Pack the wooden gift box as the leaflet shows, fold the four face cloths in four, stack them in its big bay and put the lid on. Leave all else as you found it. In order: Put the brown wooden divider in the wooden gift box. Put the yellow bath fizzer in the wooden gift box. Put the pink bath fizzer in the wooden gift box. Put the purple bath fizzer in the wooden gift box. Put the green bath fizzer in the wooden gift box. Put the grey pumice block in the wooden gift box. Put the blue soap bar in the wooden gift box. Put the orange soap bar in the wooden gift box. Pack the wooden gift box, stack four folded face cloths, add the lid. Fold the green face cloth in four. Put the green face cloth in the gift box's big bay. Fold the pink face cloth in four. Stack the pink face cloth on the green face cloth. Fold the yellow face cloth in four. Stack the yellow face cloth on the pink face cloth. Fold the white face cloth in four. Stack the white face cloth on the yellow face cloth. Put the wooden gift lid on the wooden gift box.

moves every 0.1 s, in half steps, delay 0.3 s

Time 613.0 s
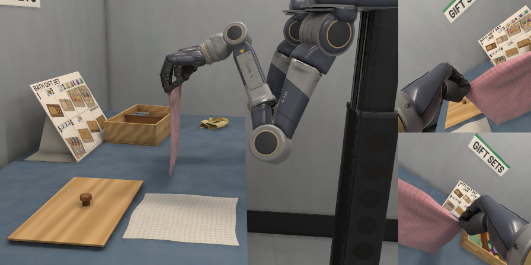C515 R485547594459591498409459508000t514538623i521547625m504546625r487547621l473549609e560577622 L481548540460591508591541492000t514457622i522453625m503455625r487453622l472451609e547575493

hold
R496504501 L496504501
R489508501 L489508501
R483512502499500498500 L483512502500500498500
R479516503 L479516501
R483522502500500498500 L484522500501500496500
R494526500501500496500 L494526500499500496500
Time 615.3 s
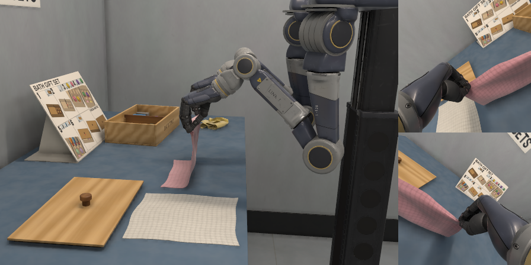C515 R502577592479598497402479508000t514539623i521547625m504546625r487547621l473549609e593583611 L497577538480598507598520492000t514457622i522453625m503455625r487453622l472451609e583583504

R540528496500500492500 L540530496498500491500
R540528496500500492500e556482475 L538528495498500491500
R538528495500500492500 L538526495500500492500
R538526497498500491500 L538526495500500492500
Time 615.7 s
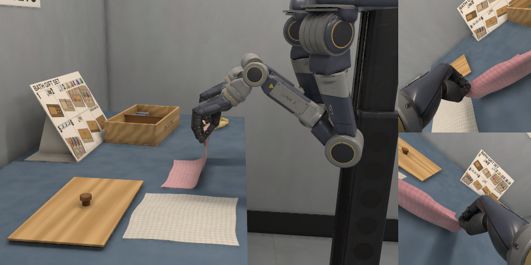C515 R511583592486599496401486508000t514539623i521547625m504546625r487547621l473549609e605581607 L506583538487599506599514492000t514457622i522453625m503455625r487453622l472451609e599580511

R536522497498500491500 L536522497498500491500
R534516496500500492500 L534518496498500491500
R533514498500500492500 L534516496500500492500
R532514498500500492500 L532514498500500492500
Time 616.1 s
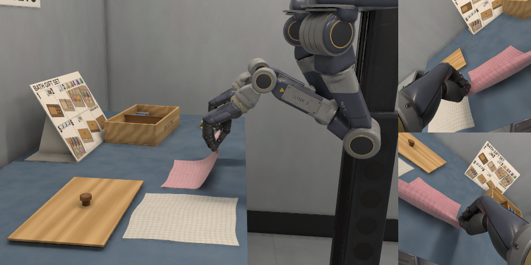C515 R520589591493600495401493509000t514539623i521547625m504546625r487547621l473549609e616577602 L515589537493600506599507491000t514457622i522453625m503455625r487453622l472451609e611575515

R525512498 L525510498
R519508499499500496500 L519508499499500496500
hold
L502502499
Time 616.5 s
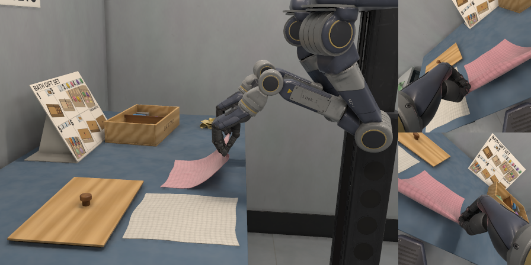C515 R527592590498600495400499509000t514539623i521547625m504546625r487547621l473549609e623573601 L522592536499600506600502492000t514457622i522453625m503455625r487453622l472451609e619571517

R500502500
hold
hold
hold
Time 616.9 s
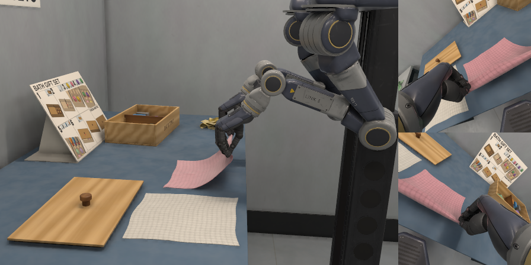C515 R528592590500600495400500509000t514539623i521547625m504546625r487547621l473549609e626571600 L524592536500600505600500492000t514457622i522453625m503455625r487453622l472451609e621569517

hold
R498502500 L498502500
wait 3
R491502502 L492504500
R481502503 L481504501
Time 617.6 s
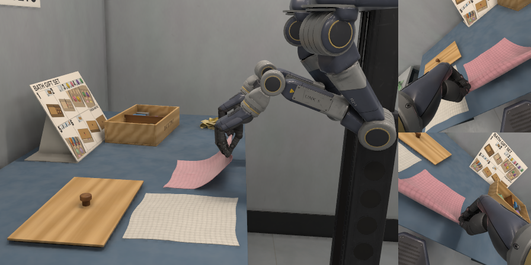C515 R528592590500600495400500509000t514539623i521547625m504546625r487547621l473549609e625572600 L524592536500600505600500492000t514457622i522453625m503455625r487453622l472451609e621569517

R468504502 L468504502
R462506505 L460504502
R457504506 L458504504
R458504504 L458504504
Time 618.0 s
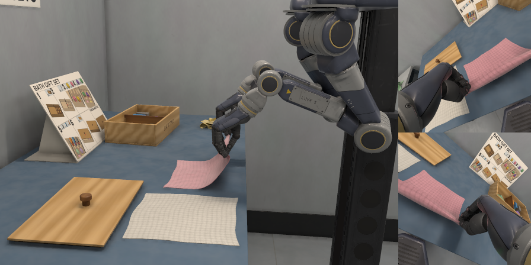C515 R525593590500600495400500509000t514539623i521547625m504546625r487547621l473549609e623573601 L521593536500600505600500492000t514457622i522453625m503455625r487453622l472451609e618571517

R458508504 L456508503
R455510505 L455510505
R455512505 L456512503
R456512503 L456512503
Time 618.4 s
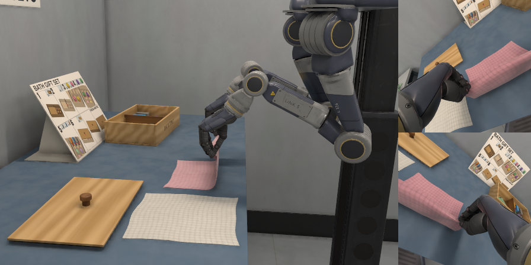C515 R516594591500600495400500509000t514539623i521547625m504546625r487547621l473549609e611579604 L511594537500600505600500492000t514457622i522453625m503455625r487453622l472451609e605578514

R458514504 L456514503
R460516504 L458516504
R462520505 L462522503
R466526504 L468526504
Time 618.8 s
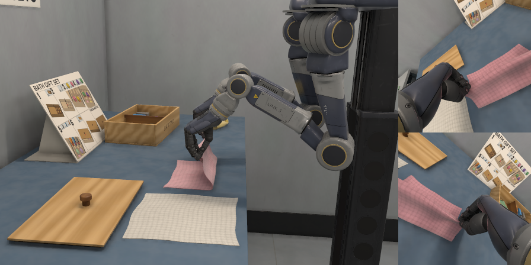C515 R506596592500600495400500508000t514539623i521547625m504546625r487547621l473549609e600582608 L501596538501600505600500492000t514457622i522453625m503455625r487453622l472451609e592582508

R470528503 L470528503
R470528503 L470528503
R472528503 L470528503
R474528504 L473528501
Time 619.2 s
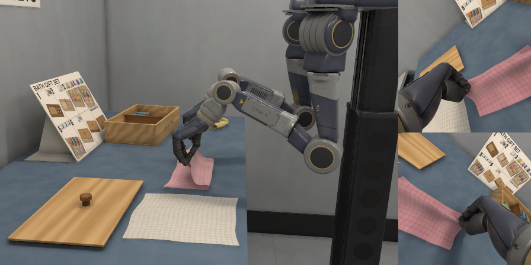C515 R497601593500600495400501509000t514539623i521547625m504546625r487547621l473549609e592583611 L493601539501600505600500492000t514457622i522453625m503455625r487453622l472451609e584583504

R479526501 L481526501
R485524500 L487524501
R489524501 L489522501
R491524502 L489522501
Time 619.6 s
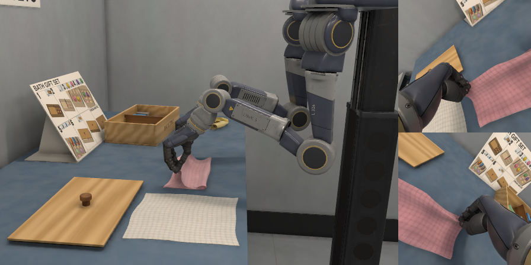C515 R491607593500600495400501509000t514539623i521547625m504546625r487547621l473549609e588583613 L486607539501600505600500492000t514457622i522453625m503455625r487453622l472451609e578583502

R489524501 L490524499
R489522501 L490522499
R492518500 L492518500
R496512501 L494514500
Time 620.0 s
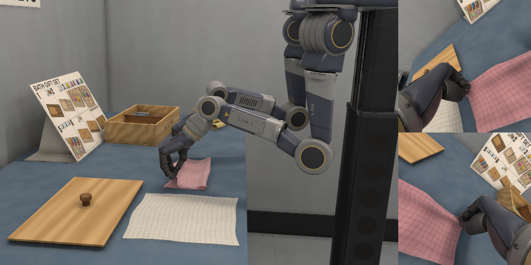C515 R488612593500600495400500509000t514539623i521547625m504546625r487547621l473549609e587583613 L484612539501600505600500491000t514457622i522453625m503455625r487453622l472451609e577583501

R498506501
hold
hold
hold
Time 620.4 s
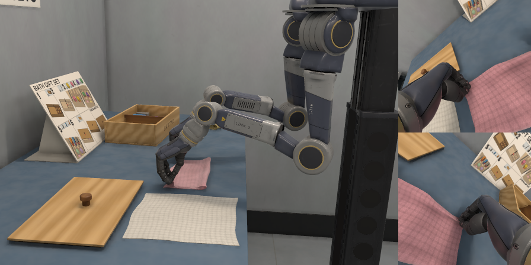C515 R486616594500600495400500509000t514539623i521547625m504546625r487547621l473549609e586583614 L482616539501600505600500492000t514457622i522453625m503455625r487453622l472451609e576583500

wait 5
Rt505528486i498484492m500493495r500501501l499501500 Lt504477488i497516492m502505496r500498500l500498500
Rt503514494i499497497m500503498r500508501l499506501 Lt502491496i499503498m501497499r500492500l499493501
Rt502497500i500512501m500515501r499516502l499512501 Lt501507501i500489501m500485501r499486500l499487501
Rt502490501i500516501m501516502r500515500l500515500 Lt500513503i501485501m500485501r500488500l499486500
Rt502487502i500515500m501514500r501510499l500510500 Lt501514503i500487501m501486501r501491500l501489500
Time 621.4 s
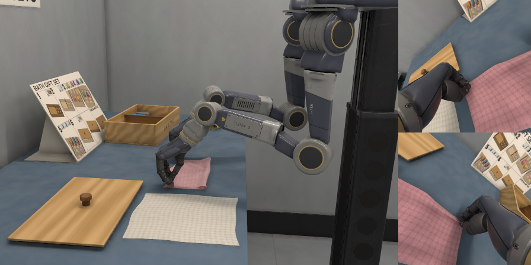C515 R486615594500600495400500509000t514539623i521547625m504546625r487547621l473549609e586583614 L482616539500600505600500492000t514457622i522453625m503455625r487453622l472451609e576583500

Ri500509500m501507500r501504499l501506499 Lt500509502i499492500m501492500r501494500l501494499
Rt500497501i500502500m501502500l501503500 Lt500503500
hold
Rm500499500 Ll500499500
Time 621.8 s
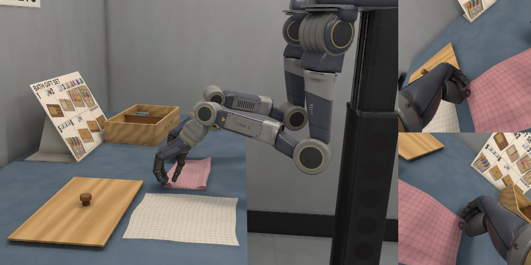C515 R486615594500600495400500509015t515532624i521562625m503563626r487563622l472564610e586583614 L482616539500600505600500492013t515468624i522439626m504440625r487439622l472436610e576583500

hold
hold
L502500500
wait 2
R500500500
R500498500 L500500500
R500494500t500495500i500505500m500505500r500505500l500505500 L500496500t500502500i500498500m500498500r500498500l500498500
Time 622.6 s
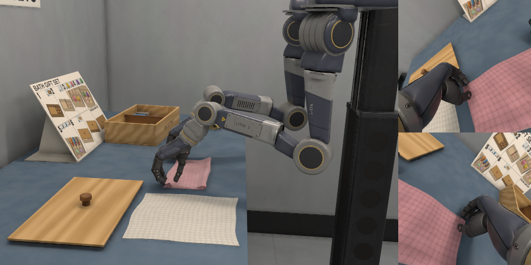C515 R486615594500600495400500509020t515529625i521564625m504565626r488564622l473567610e586583614 L482615539500600505600500492020t515470624i521436625m504435625r488435622l472433609e576583500

R502486500 L500490498
R502480500 L499484498t500502500i500498500
R502476500r500502500 L499480498
R508478500500502500500 L500476494
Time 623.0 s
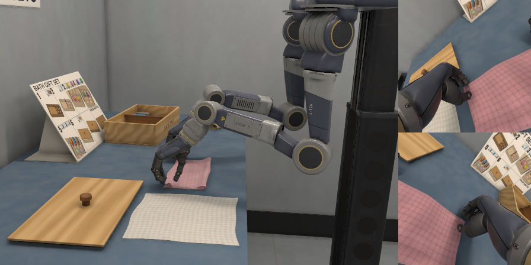C515 R486614594500600495400500509025t515527625i521567625m504567626r488567622l473569610e586583614 L482615539500600505600500492021t515471624i521435625m504434625r488435622l473432609e576583500

R523482500500506502500 L504476484
R538488497500510502500 L508476469
R549492496502514500500 L515476450
R551494494502516500500 L518474437
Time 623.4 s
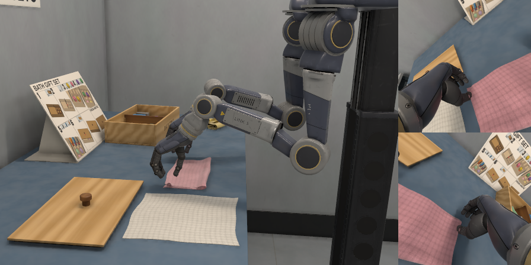C515 R487609594499600495400500510030t515524625i521569626m504569626r488570622l473571610e585583614 L481610538500600505600500491024t515473624i521434625m504433625r488434622l473431609e574583500

R551498494500516500500 L519474433
R547504493500514500500 L519476433
R543512494502512500500 L519476433
R538516495502510500500 L517476432
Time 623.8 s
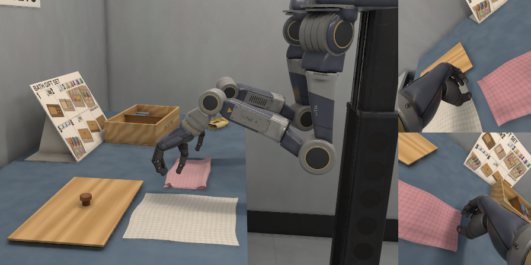C515 R497607593498600495402499521030t515524625i521569626m504569626r488570622l473571610e594583611 L484604527500600505600500492024t515473624i521434625m504433625r488434622l473431609e578583502

R536518495500510500500e543488478 L517476432
R532516496500510500500e538488479 L517478440
R525512498500508500500 L514484454
R516510500 L507492471
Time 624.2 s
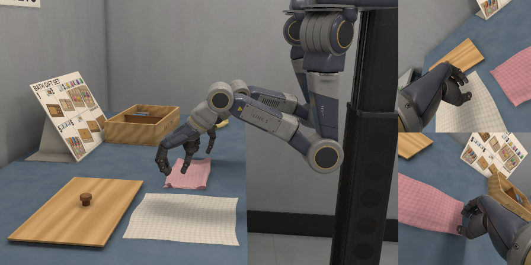C515 R506609592497600496404498529030t515524625i521569626m504569626r488570622l473571610e605581607 L488598512500600506600500492024t515473624i521434625m504433625r488434622l473431609e582583505

R506506500 L503496488
hold
hold
hold
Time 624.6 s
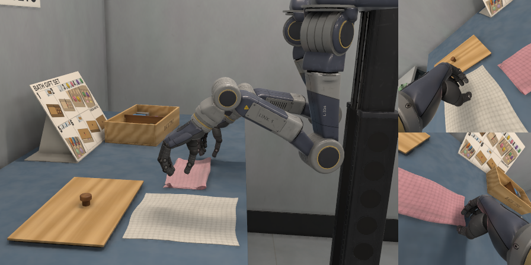C515 R511612592497600496406498534030t515524625i521569626m504569626r488570622l473571610e612579603 L490595503500600505600500491024t515473624i521434625m504433625r488434622l473431609e582583505

hold
R502506500
R501510502
R501516502
R502520500
R500518500
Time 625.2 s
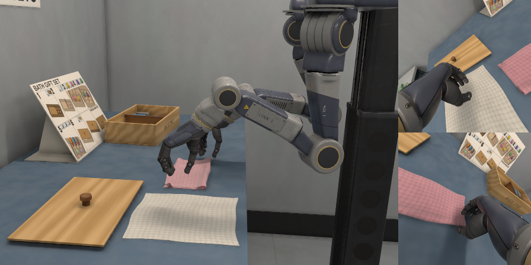C515 R511612592497600496406498534030t515524625i521569625m504569626r488570622l473571610e612578603 L490595503500600505600500491024t515473624i521434625m504433625r488434622l473431609e582583505

R500516500
R500514500
R502512500
R502508500
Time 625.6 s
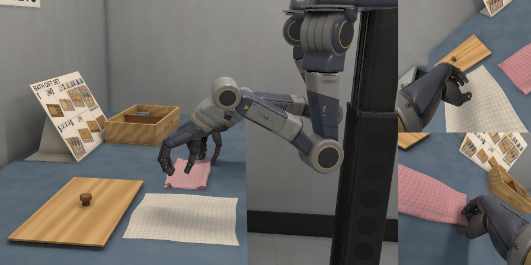C515 R511616592497600496406498534030t515524625i521569626m504569626r488570622l473571610e613578603 L490595503500600505600500492024t515473624i521434625m504433625r488434622l473431609e582583505

R502506500
R502506500
hold
Rm499500500
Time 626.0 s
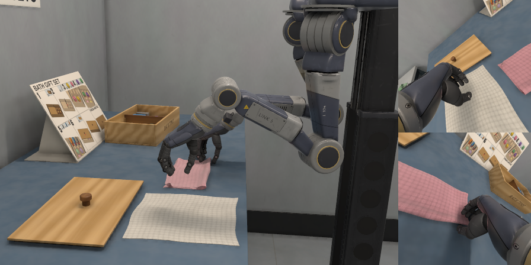C515 R511618592497600496406498534030t515524625i521569625m504569626r488570622l473571610e613578603 L490595503500600505600500492024t515473624i521434625m504433625r488434622l473431609e582583505

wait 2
Rt500506500i500495500m500495500r500495500l500495500
hold
R504504499t500506500i500494500r500495500l500495500
Rt500505500i500494500m500495500r500495500l500494500
Rt500505500i500494500m500495500r500495500l500494500
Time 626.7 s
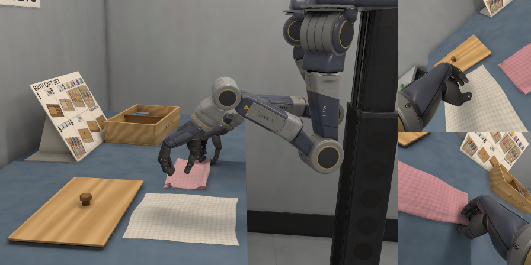C515 R510618592496600496406498534028t515525625i521569626m504569625r488569622l472571610e613578603 L490595503500600505600500492024t515473624i521434625m504433625r488434622l473431609e582583505

Rt500505499i500494499r500495500l500494500
Rt499506500i500494500m500495500r500494500l500494500
Ri500494500m500495500r500494500l500494500
Rt500505500i500494500m500495500r500494500l500494500
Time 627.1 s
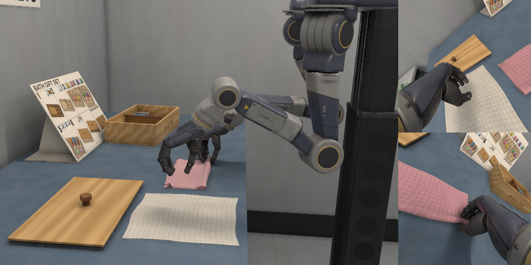C515 R511618592496600496406498534013t516533625i521560626m504563625r488561622l472562610e614578603 L490595503500600505600500492024t515473624i521434625m504433625r488434622l473431609e582583505

Rt501508499i500492499m500495500r500494500l500494499
Rt501507500i500493499m500495500r500494500l500494499
Rt500507500i500494499m500495500r500494500
Rt500508499i500494498m500494500
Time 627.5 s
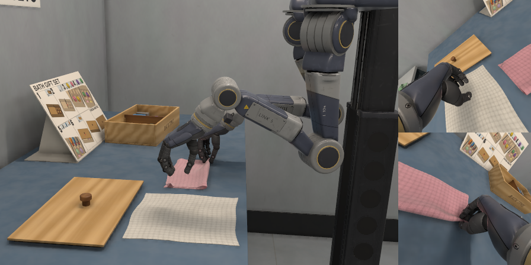C515 R511618592496600496406498534005t514537625i521555626m504559625r488555622l472555610e614578603 L490595503500600505600500492024t515473624i521434625m504433625r488434622l473431609e582583505

Rt501505498i499495498m500499499
Rt502520493i498487495m501494497
Rt504533487i497481492m501491496
Rt506542480i497476489m501488495
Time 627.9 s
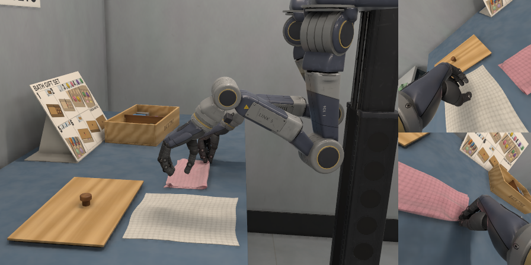C515 R511618592496600496406498534000t514539626i522552626m504555626r487548622l472550609e614578603 L490595503500600505600500492024t515473624i521434625m504433625r488434622l473431609e582583505

hold
hold
hold
R504506501
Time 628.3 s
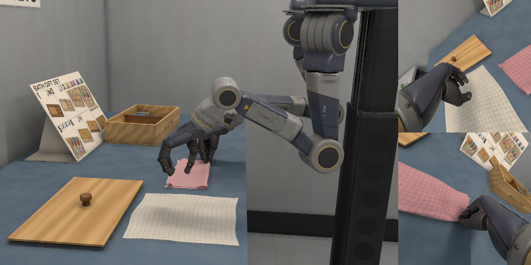C515 R511618592497600496406498534000t514542626i523551626m504554626r488547622l472549609e614578603 L490595503500600505600500492024t515473624i521434625m504433625r488434622l473431609e582583505

hold
R504506499
R506506500
hold
hold
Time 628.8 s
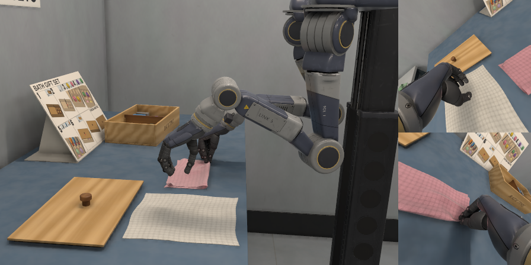C515 R511618592496600496406498534000t513543625i522551626m504554626r488547622l472549609e614578603 L490595503500600505600500492024t515473624i521434625m504433625r488434622l473431609e582583505

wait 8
Rt507539480
hold
hold
R502502499500500498500
R500498498500496498500
R499492498500494500500
R497484497500492500500
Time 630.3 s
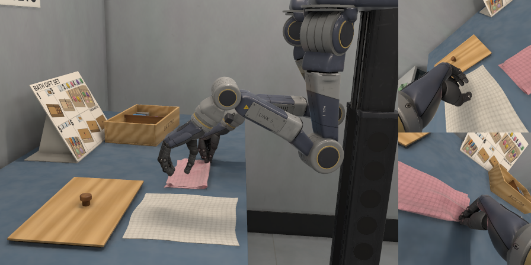C515 R511618591496600496406498533000t513543625i522551626m504555626r488547622l472549609e614578602 L490595503500600505600500492024t515473624i521434625m504433625r488434622l473431609e582583505

R494482499500492500500
R494484499498492500500
R497486497498492500500
R499490498500494500500
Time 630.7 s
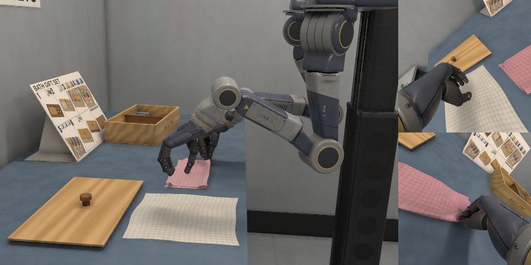C515 R510615591497600497404498528000t513543625i522551626m504554626r488547622l472549609e612578604 L490595503500600505600500492024t515473624i521434625m504433625r488434622l473431609e582583505

hold
R500500500
hold
hold
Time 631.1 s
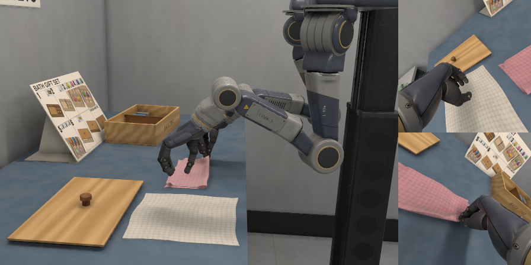C515 R510612590498600496403499524000t513543625i522551626m504554626r488547622l472549609e611579604 L490595503500600505600500492024t515473624i521434625m504433625r488434622l473431609e582583505

hold
R495500497500492500500
R487498495500484500500
R477498492500476498500
R471498491500470498500
R470496488500468500500
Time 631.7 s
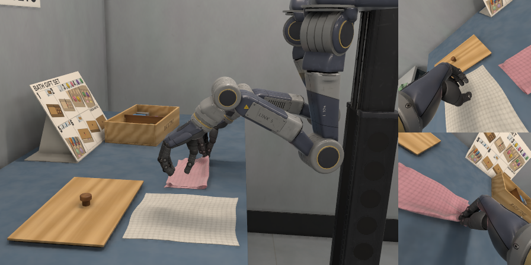C515 R509612590498600496402499522000t513543625i522551626m504554626r488547622l472549609e610579604 L490595503500600505600500492024t515473624i521434625m504433625r488434622l473431609e582583505

R470496488500468500500
R472496487500466498500
R473496483499466498500
R474496481498468500500
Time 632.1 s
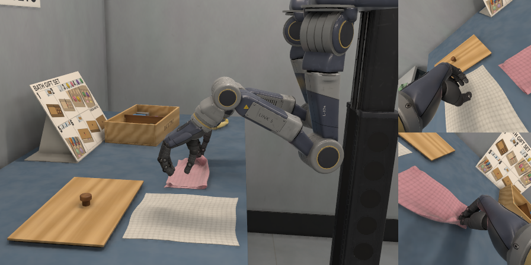C515 R503611588500600496400500501000t513543625i522551626m504554626r488547622l472549609e603581607 L490595503500600505600500492024t515473624i521434625m504433625r488434622l473431609e582583505

R476496480500468500500
R479496478500466500500
R479496476500466500500
R482498475500468500500
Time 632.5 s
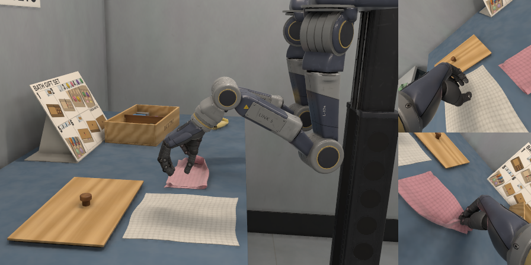C515 R497610584502600496403501475000t512544625i522550626m503555626r488547622l472549609e592583611 L490595503500600505600500492024t515473624i521434625m504433625r488434622l473431609e582583505

R484498473500468498500
R486498474500466498500
R487498472500466500500
R489498470500468500500
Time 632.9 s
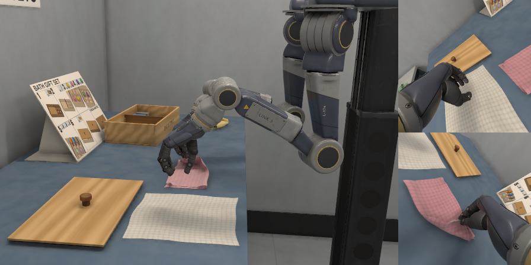C515 R492609579503600497413502451000t512544625i522550626m503555626r488547622l472549609e582583615 L490595503500600505600500492024t515473624i521434625m504433625r488434622l473431609e582583505

R491498471500468500500
R493500469500466498500
R493500469500466498500
R495500470500468500500
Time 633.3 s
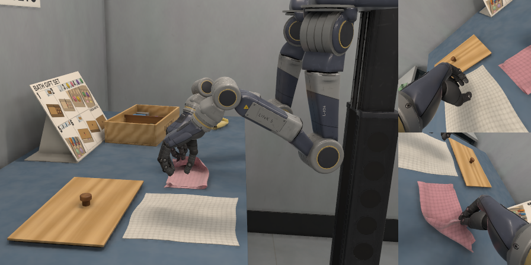C515 R489609573505600499428503431000t512544625i522550626m503555626r488547622l472549609e572581618 L490595503500600505600500492024t515473624i521434625m504433625r488434622l473431609e582583505

R500500469500468500500
R502500468502466500500
R500500467502466500500
R502502468500468500500
